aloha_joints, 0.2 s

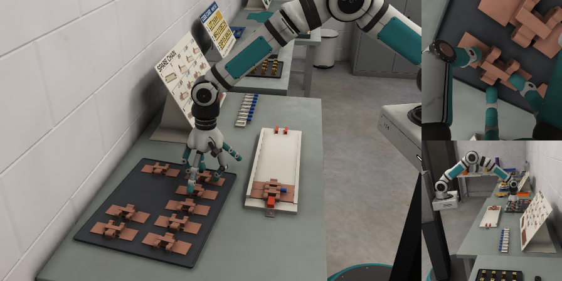R joints 9 47 84 5 48 33, 675 -81 23, 2 6 -100, 71 -71 -3, 54, tips 0 -35 147, 113 -37 129, 20 28 147, -21 28 146, -112 -36 130. Torso joints 712. Base. Camera 764 912 703, -9 -86 -50, -99 11 -2
[0.157, 0.820, 1.469, 0.084, 0.839, 0.573, 0.34, 0.000, -0.035, 0.147, 0.113, -0.037, 0.129, 0.020, 0.028, 0.147, -0.021, 0.028, 0.146, -0.112, -0.036, 0.130, 0.712, 0.000, 0.000, 0.000]

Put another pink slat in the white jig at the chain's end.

[0.157, 0.819, 1.469, 0.084, 0.840, 0.573, 0.28, 0.000, -0.030, 0.147, 0.113, -0.037, 0.129, 0.018, 0.025, 0.147, -0.018, 0.024, 0.146, -0.112, -0.036, 0.129, 0.712, 0.000, 0.000, 0.000]
